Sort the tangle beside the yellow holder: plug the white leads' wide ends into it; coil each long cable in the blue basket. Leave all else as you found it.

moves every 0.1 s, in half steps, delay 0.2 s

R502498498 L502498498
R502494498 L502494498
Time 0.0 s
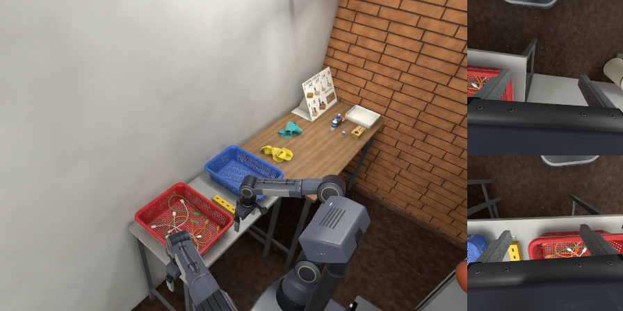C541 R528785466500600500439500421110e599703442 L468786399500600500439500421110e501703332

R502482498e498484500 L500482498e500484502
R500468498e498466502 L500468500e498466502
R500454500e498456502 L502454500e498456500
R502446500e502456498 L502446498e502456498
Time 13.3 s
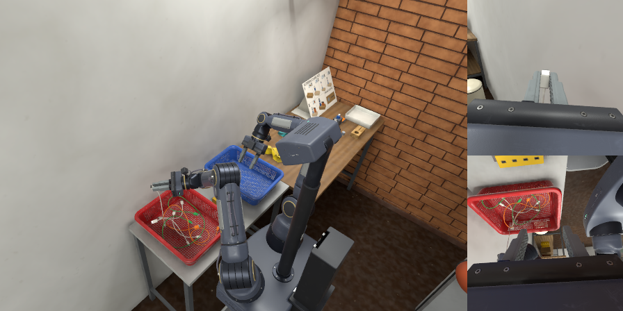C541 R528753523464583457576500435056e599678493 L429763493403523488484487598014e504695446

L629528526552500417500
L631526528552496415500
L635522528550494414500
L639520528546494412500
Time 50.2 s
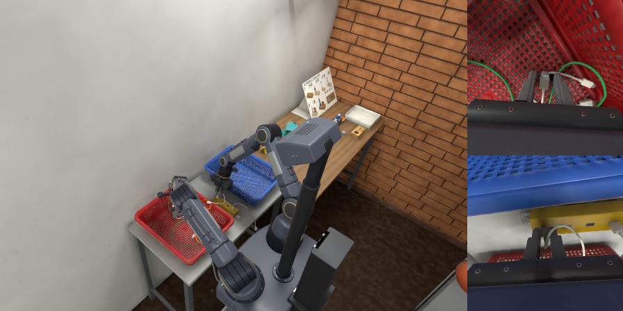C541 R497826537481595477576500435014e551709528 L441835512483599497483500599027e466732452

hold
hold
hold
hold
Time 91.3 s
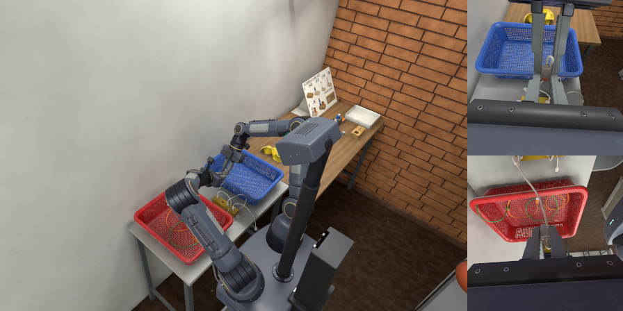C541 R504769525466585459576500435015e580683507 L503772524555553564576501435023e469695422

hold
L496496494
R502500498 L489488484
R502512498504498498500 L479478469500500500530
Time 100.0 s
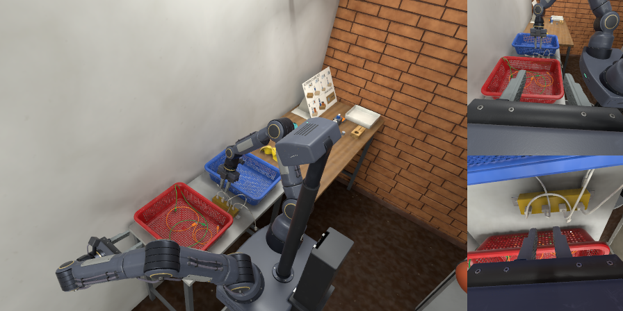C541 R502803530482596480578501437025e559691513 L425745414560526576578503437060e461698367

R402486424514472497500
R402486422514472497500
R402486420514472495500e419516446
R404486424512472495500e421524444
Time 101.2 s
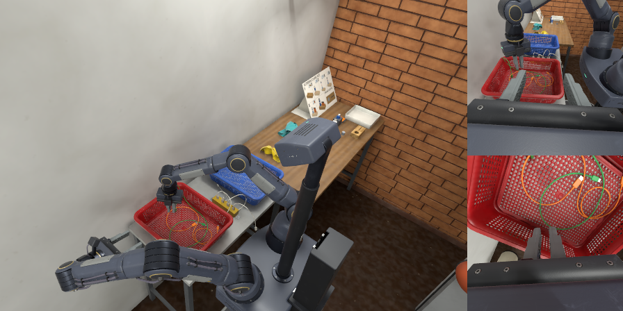C541 R441798483500600500600500493013e513712482 L425745413560526576578503437060e461698367

R502592500
R504590500
R502564500
R502538502
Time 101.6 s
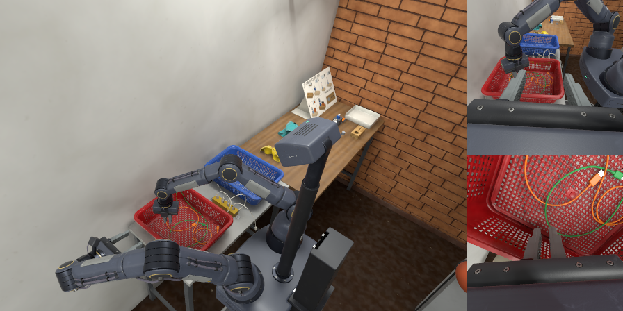C541 R439817482501600500600499495013e508722482 L425745414560526576578503437060e462698367

R502516502
hold
hold
hold
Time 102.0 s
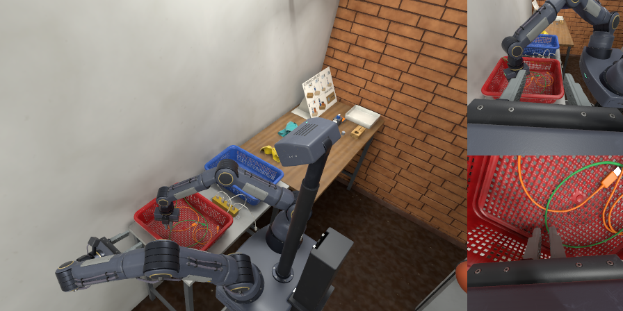C541 R439824482500600500600500495013e506725482 L425745414560526576578503437060e462698367

hold
R504510500
R504522500
R504536500
R504544500e488530493
R504540500
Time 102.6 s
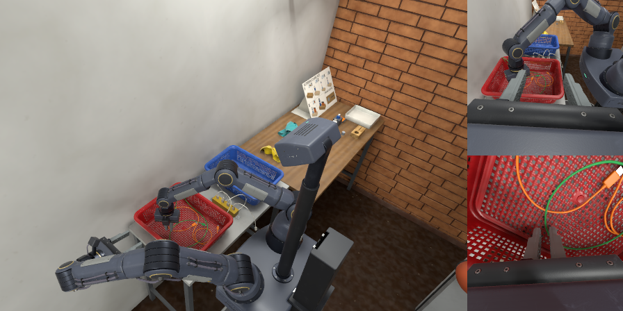C541 R439828482500600500600500495013e505728482 L425745414560526576578503437060e461698367

R502526498
R502514500
R502506500
R502502500
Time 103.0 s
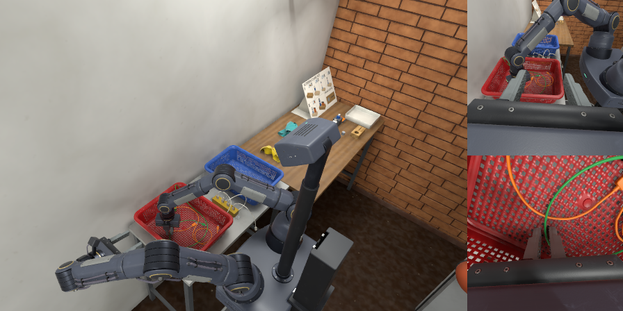C541 R439836482500600500600500495013e504732481 L425745414560526576578503437060e462698367

hold
R504498500500500500487
hold
hold
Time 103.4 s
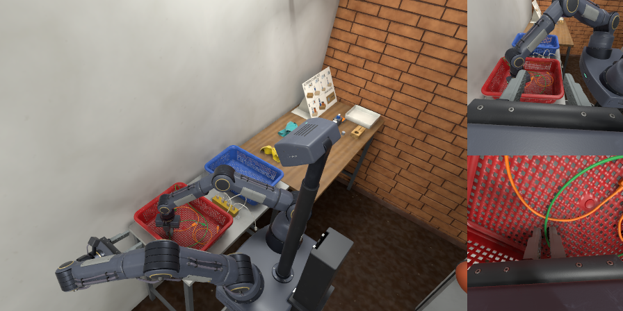C541 R439837482500600500600500495013e504733481 L425745414560526576578503437060e462698367

hold
hold
hold
R502490500
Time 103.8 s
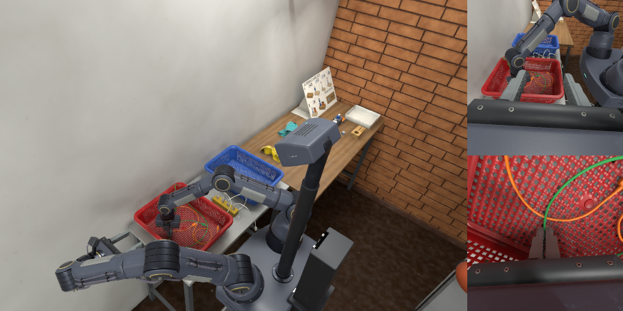C541 R439837482500600500600500495002e504733481 L425745414560526576578503437060e462698367

R502478500
R506456502
R512434503500502500500
R522406505500506500500
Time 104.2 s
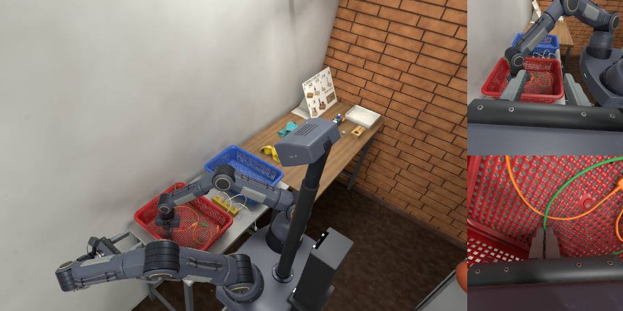C541 R439833482500600500600500495002e505729481 L425745414560526576578503437060e462698367

R532382509500510500500
R541368512500512500500
R545370512500512500500
R543366512
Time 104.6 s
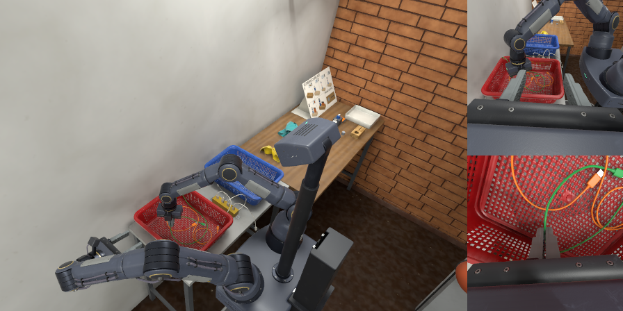C541 R444811483499600500599501490002e515711483 L425745414560526576578503437060e462698367

R543364512500500500500e562430501
R541366510500490498500e558442501
R539362510500482498500e556452505
R539358510500478500500e554458505
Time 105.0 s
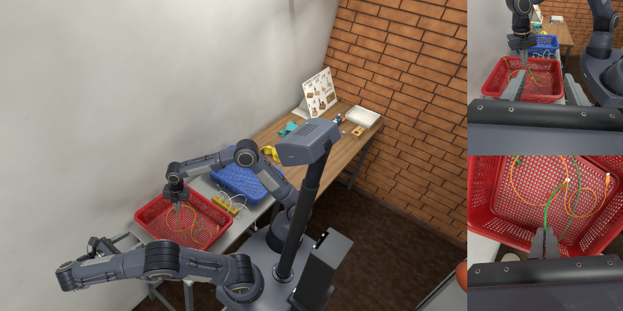C541 R453782485499600500599501487002e529694483 L425745414560526576578503437060e461698367

R539358510500476500500e550466504
R539360512500476502500e548470504
R537364512502478508500
R537366510505478514500
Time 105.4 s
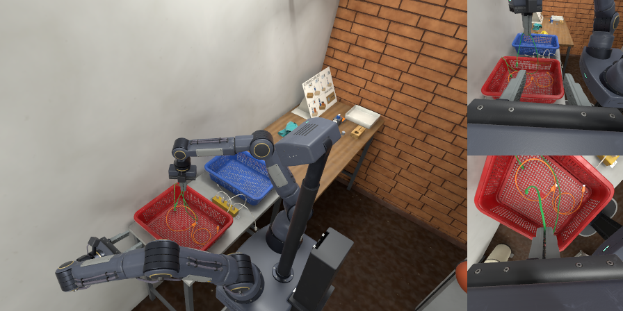C541 R461751488499600500600501504002e542685484 L425745414560526576578503437060e461698367

R536366508507478520500
R534366508509478524500
R530366509509478528500
R522358507514476537500
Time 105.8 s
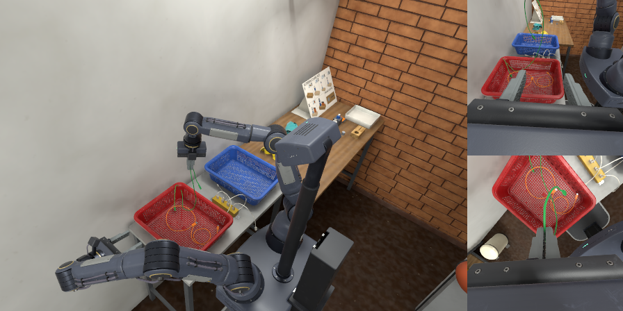C541 R469721490486599503597513521002e555679485 L425745414560526576578503437060e461698367

R512352505518476547500
R506352502522476551500
R504354500526476553500
R502354500531478555500
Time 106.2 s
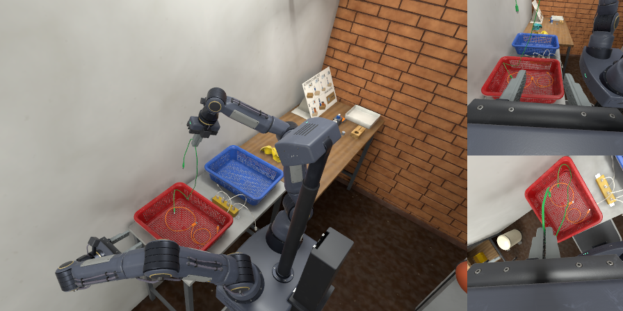C541 R472690491456589509583537541002e568676484 L425745414560526576578503437060e461698367

R502350502533480559500
R502350502535484562500
R502346502537486566500
R502342500535490568500
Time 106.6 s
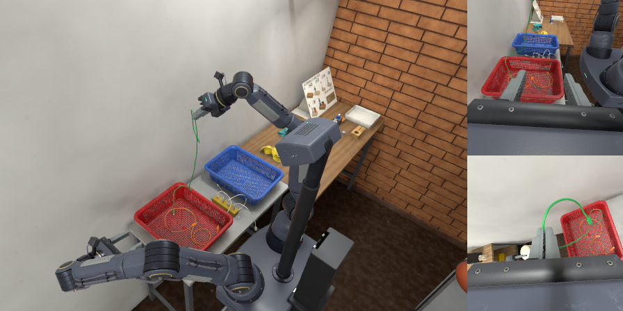C541 R472657491421559518555554564002e578674484 L425745414560526576578503437060e461698367

R500336500533496575500
R502340498529498575500
R504356498525500571500
R506392500519500555500
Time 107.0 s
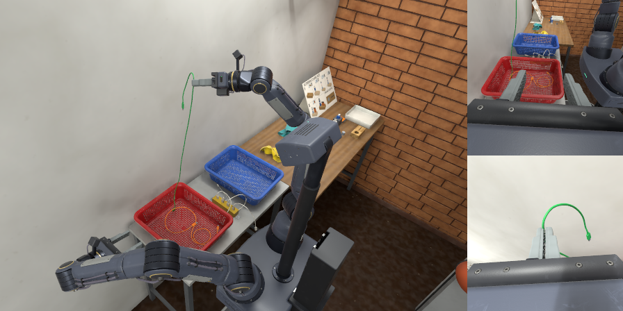C541 R472622491403506522522554581002e583674484 L425745414560526576578503437060e461698367

R504436500512500533500
R502468502507500518500
R502492500
hold
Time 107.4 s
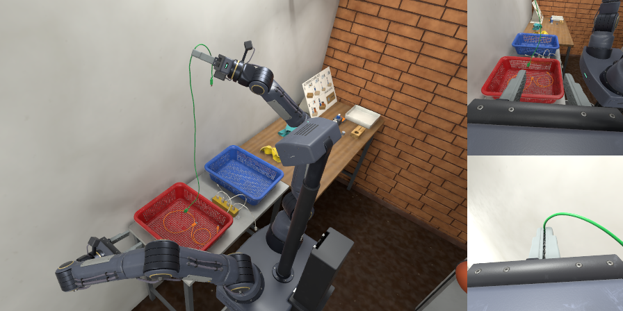C541 R472601491407470520504548588002e582674484 L425745414560526576578503437060e461698367

hold
hold
hold
hold
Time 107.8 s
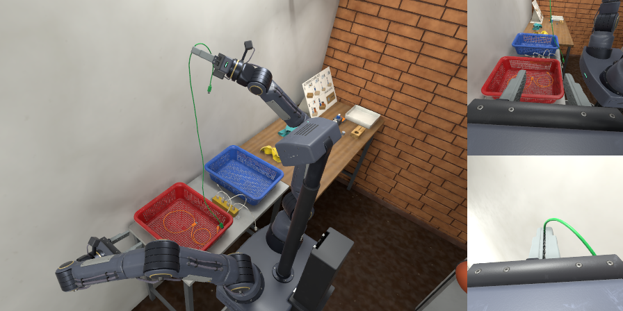C541 R472601491407469520503547588002e583674484 L425745414560526576578503437060e461698367

R504500502
hold
hold
hold
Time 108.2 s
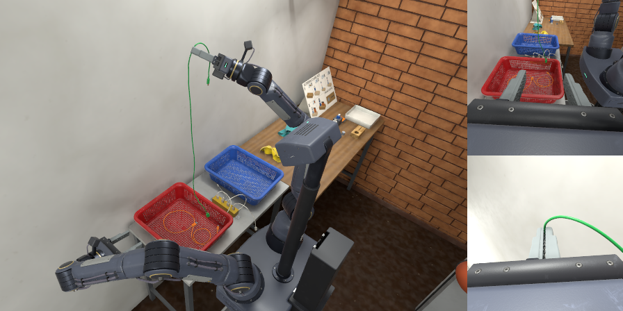C541 R472601491407469520503547588002e583674484 L425745414560526576578503437060e461698367

hold
hold
hold
hold
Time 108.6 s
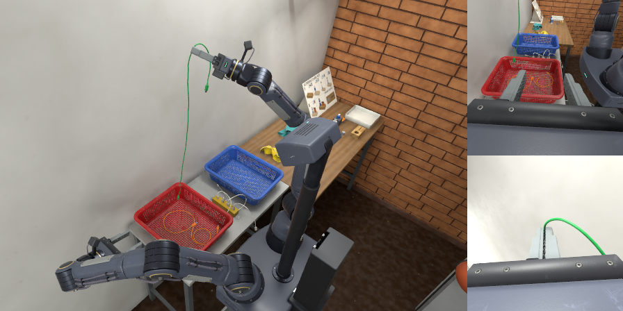C541 R472601491407469520503547588002e583674484 L425745414560526576578503437060e461698367

hold
hold
hold
hold
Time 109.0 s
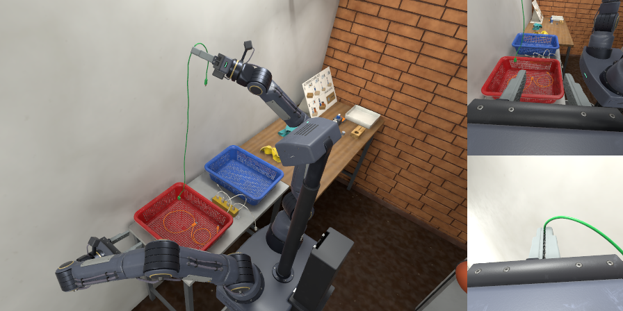C541 R472601491407469520503547588002e583674484 L425745414560526576578503437060e461698367

hold
hold
hold
hold
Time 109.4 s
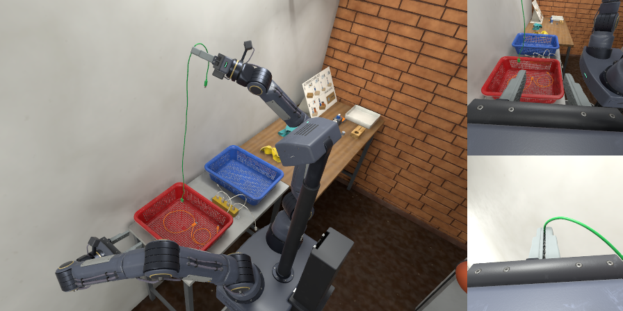C541 R472601491407469520503547588002e583674484 L425745414560526576578503437060e461698367

hold
hold
hold
hold
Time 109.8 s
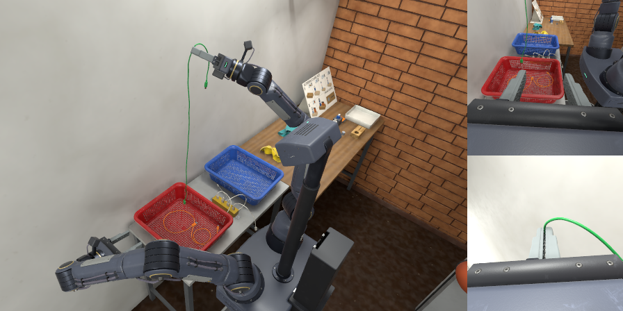C541 R472601491407469520503547588002e583674484 L425745414560526576578503437060e461698367

hold
hold
hold
hold
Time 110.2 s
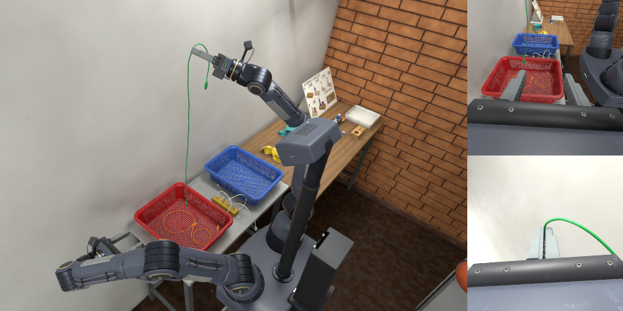C541 R472601491407469520503547588002e583674484 L425745414560526576578503437060e461698367

hold
hold
hold
hold
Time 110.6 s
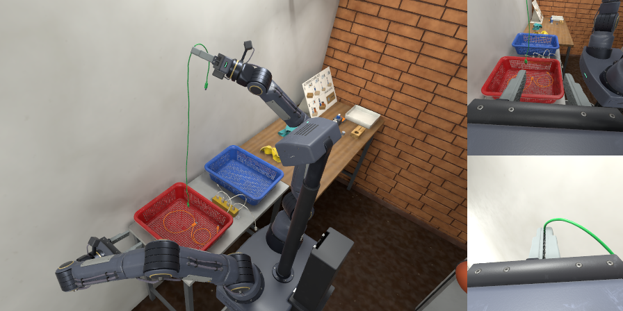C541 R472601491407469520503547588002e583674484 L425745414560526576578503437060e461698367

hold
hold
hold
hold
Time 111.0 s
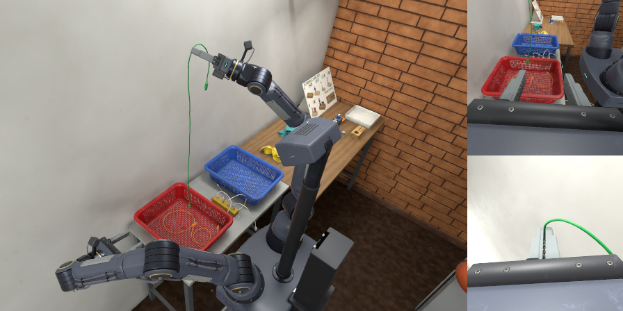C541 R472601491407469520503547588002e583674484 L425745414560526576578503437060e461698367

hold
hold
hold
hold
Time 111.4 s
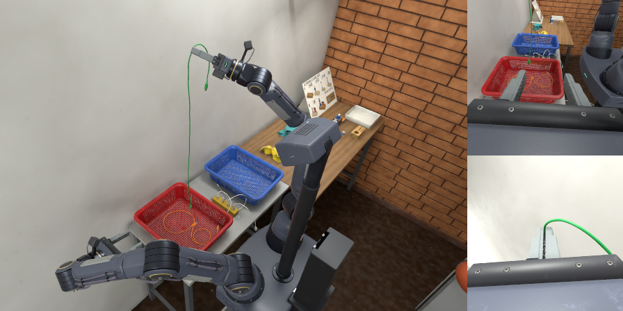C541 R472601491407469520503547588002e583674484 L425745414560526576578503437060e461698367

hold
hold
hold
hold
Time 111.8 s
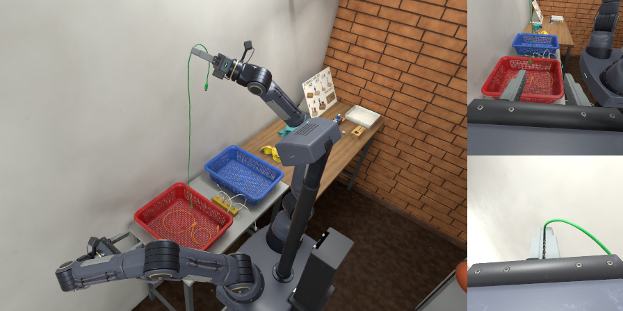C541 R472601491407469520503547588002e583674484 L425745414560526576578503437060e461698367

hold
hold
hold
hold
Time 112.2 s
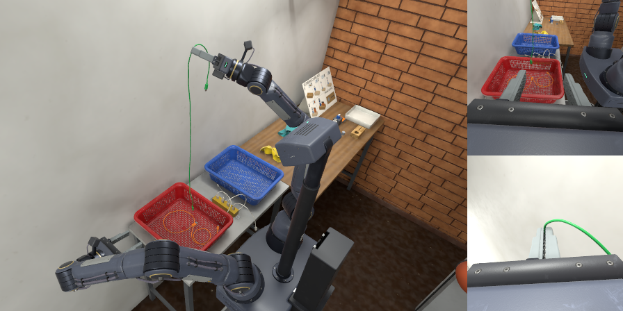C541 R472601491407469520503547588002e583674484 L425745414560526576578503437060e461698367

hold
hold
hold
hold
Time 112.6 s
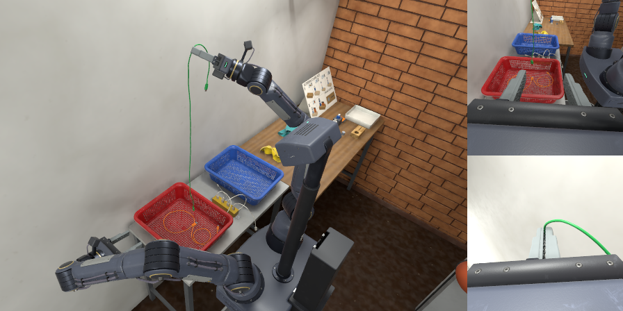C541 R472601491407469520503547588002e583674484 L425745414560526576578503437060e461698367

hold
hold
hold
hold
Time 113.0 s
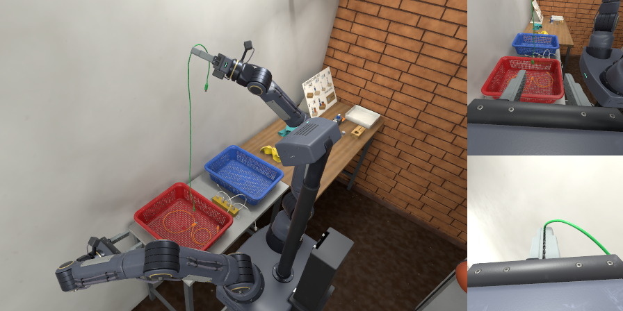C541 R472601491407469520503547588002e583674484 L425745414560526576578503437060e461698367

hold
hold
hold
R508498504500502500500
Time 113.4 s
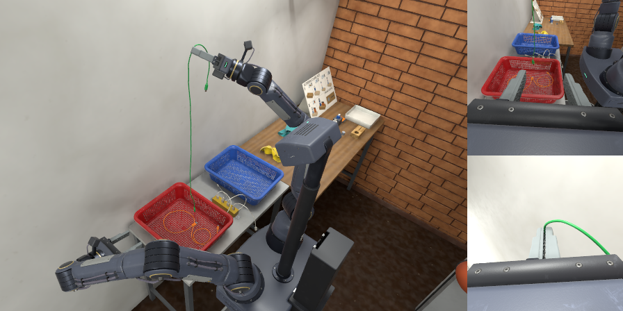C541 R472601491407469520503547588002e583674484 L425745414560526576578503437060e461698367

R517498513498506498500
R531496529498510496500
R552492552500518494500
R574490575500526492500
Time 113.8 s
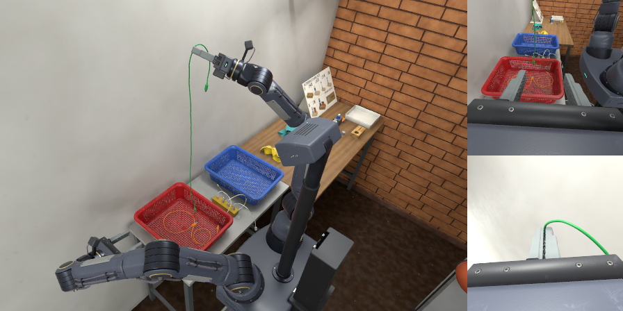C541 R474601493407470523506548588002e584674484 L425745414560526576578503437060e461698367

R588490588500530492500
R590494594500534494500
R588498594500536494500
R588500592500536494500
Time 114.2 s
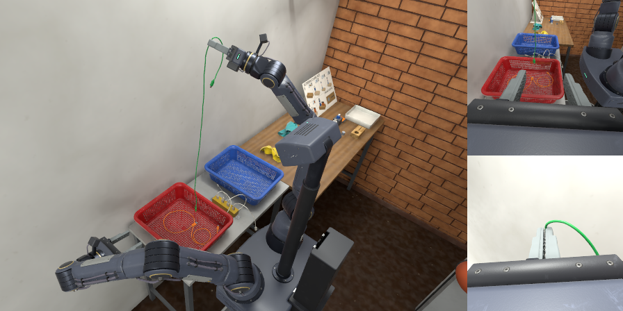C541 R490599510412475541526547584002e591675486 L425745414560526576578503437060e461698367

R588500592498538494500
R588500592498542494500
R588502590500548496500
R588502592504554498500
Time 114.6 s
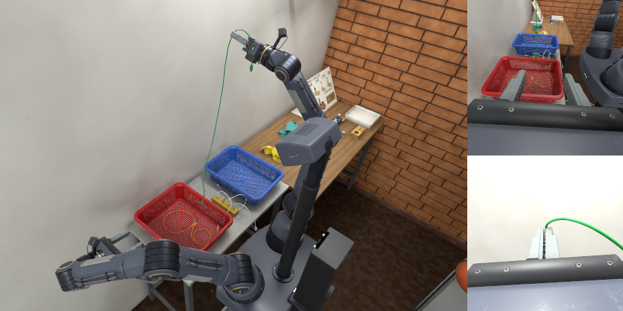C541 R508599531426480564551546573002e596676487 L425745414560526576578503437060e461698367

R590502592508552500500
R592502592510546502500
R592500592510536504500
R588500590510528504500
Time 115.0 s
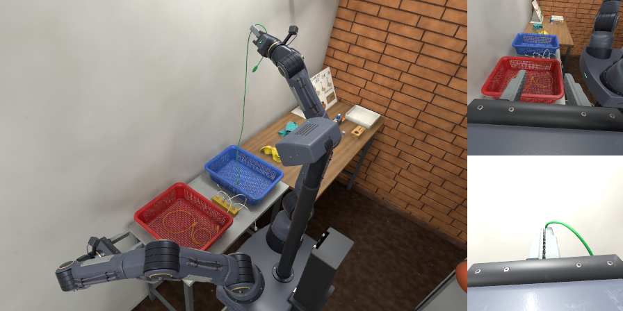C541 R528600551456477587576542550002e599677488 L425745414560526576578503437060e461698367

R588502588508520502500
R580502580506512502500
R563500559504508502500
R542500536
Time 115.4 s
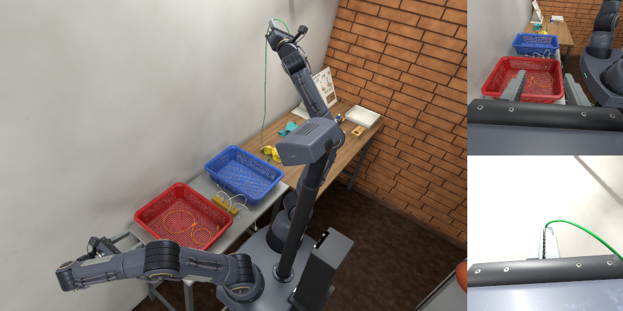C541 R546601571473471592583541537002e604678488 L425745414560526576578503437060e461698367

R519500515
hold
hold
R502498498
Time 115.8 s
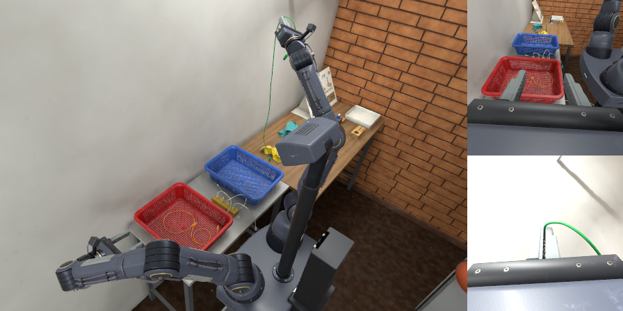C541 R553601578476469592584541536002e604678488 L425745414560526576578503437060e461698367

hold
hold
hold
hold
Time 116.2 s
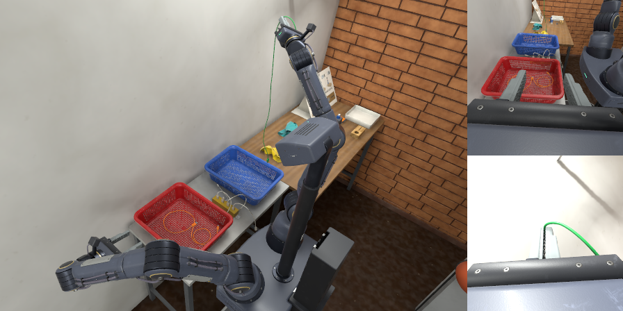C541 R553601578476469592584541536002e604678488 L425745414560526576578503437060e461698367

hold
hold
hold
hold
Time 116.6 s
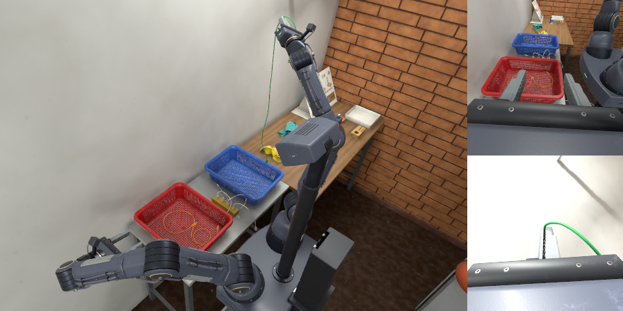C541 R553601578476469592584541536002e604678488 L425745414560526576578503437060e461698367

hold
hold
hold
hold
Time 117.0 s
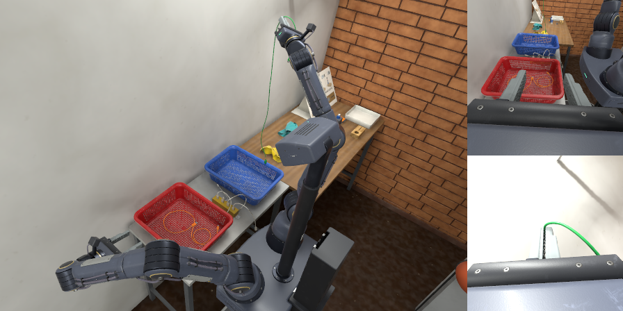C541 R553601578476469592584541536002e604678488 L425745414560526576578503437060e461698367

hold
hold
hold
hold
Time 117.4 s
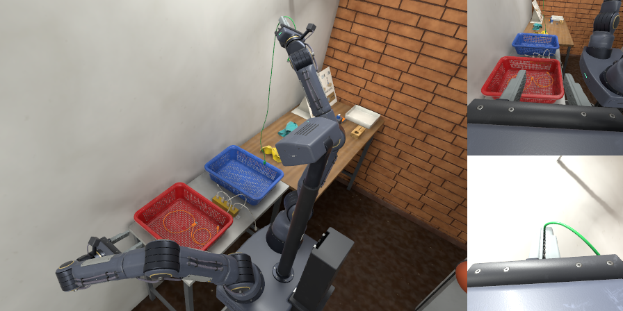C541 R553601578476469592584541536002e604678488 L425745414560526576578503437060e461698367

hold
hold
hold
hold
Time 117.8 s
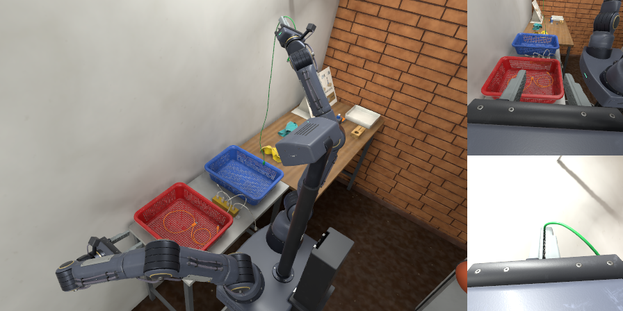C541 R553601578476469592584541536002e604678488 L425745414560526576578503437060e461698367

R492510504498498490500
R480522509493496480500
R474532511491496474500
R473540513491494470500
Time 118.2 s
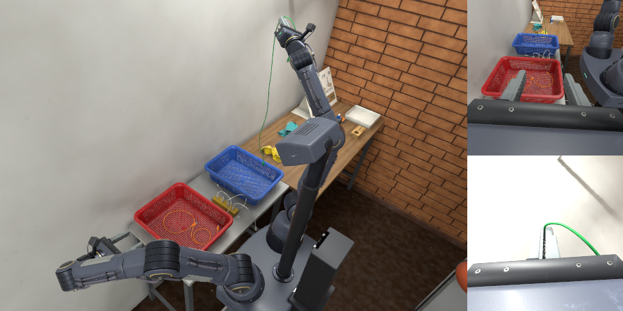C541 R552602579473472592586537536002e603678488 L425745414560526576578503437060e461698367

R473542515491492470500
R473542513491492472500
R473542513491490472500
R473542513493488472500
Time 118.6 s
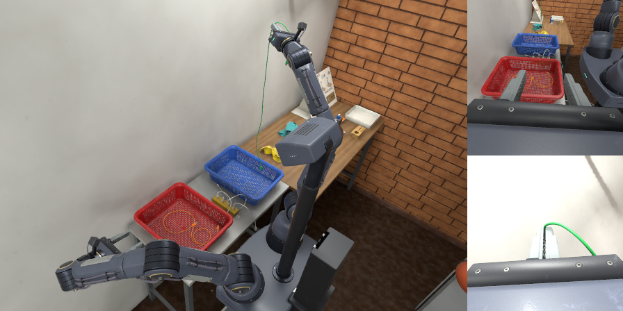C541 R545611582464486592590520538002e601677489 L425745414560526576578503437060e461698367

R480534509495490478500
R488524505497492484500
R490520504497492486500
R492520504497494488500
